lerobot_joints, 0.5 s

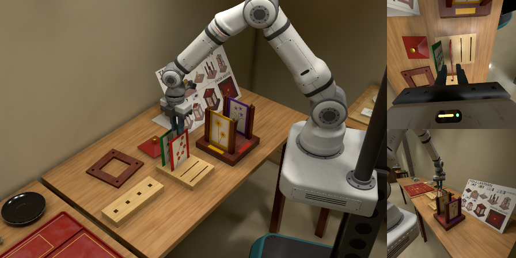R joints -5 33 107 2 43 -65, 565 52 193, -5 2 -100, -93 37 6, 22. Torso joints 590. Base. Camera 150 1284 1193, 22 -76 -61, -96 -28 0
{"j1.pos": -5.3, "j2.pos": 33.2, "j3.pos": 106.6, "j4.pos": 1.9, "j5.pos": 43.2, "j6.pos": -64.6, "grip.pos": 20, "t1.pos": 589.8, "forward.pos": 0.0, "left.pos": 0.0, "turn_left.pos": 0.0}

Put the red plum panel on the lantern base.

{"j1.pos": -5.3, "j2.pos": 34.9, "j3.pos": 107.5, "j4.pos": 2.1, "j5.pos": 40.4, "j6.pos": -64.5, "grip.pos": 20, "t1.pos": 589.8, "forward.pos": 0.0, "left.pos": 0.0, "turn_left.pos": 0.0}
